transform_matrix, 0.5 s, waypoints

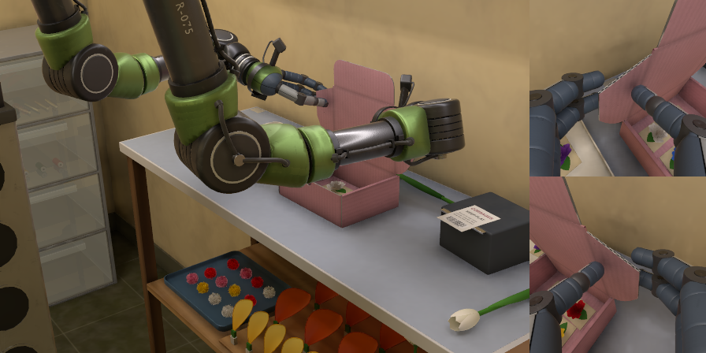R 619 -112 164, 74 56 -37, 61 -79 1, 26, tips 0 -22 146, 12 21 146, -12 21 146. L 622 135 164, 72 -58 -38, -62 -78 0, 26, tips 0 22 146, 12 -21 146, -12 -21 146. Base. Camera -326 -1044 651, 52 76 -40, 81 -58 -4
right matrix: 0.294 0.610 0.736 0.619 0.232 -0.792 0.564 -0.112 0.927 0.005 -0.375 0.164; gripper: 0.026; thumb: 0.000 -0.022 0.146; index: 0.012 0.021 0.146; middle: -0.012 0.021 0.146
left matrix: 0.297 -0.623 0.724 0.622 -0.232 -0.782 -0.578 0.135 0.926 0.004 -0.377 0.164; gripper: 0.026; thumb: 0.000 0.022 0.146; index: 0.012 -0.021 0.146; middle: -0.012 -0.021 0.146
base: 0.000 0.000 0.000

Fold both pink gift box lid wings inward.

right matrix: 0.294 0.610 0.736 0.619 0.232 -0.792 0.564 -0.108 0.927 0.005 -0.374 0.164; gripper: 0.016; thumb: 0.000 -0.017 0.146; index: 0.012 0.017 0.146; middle: -0.012 0.017 0.146
left matrix: 0.296 -0.623 0.724 0.621 -0.231 -0.782 -0.579 0.130 0.927 0.004 -0.376 0.164; gripper: 0.015; thumb: 0.000 0.017 0.146; index: 0.012 -0.016 0.146; middle: -0.012 -0.017 0.146
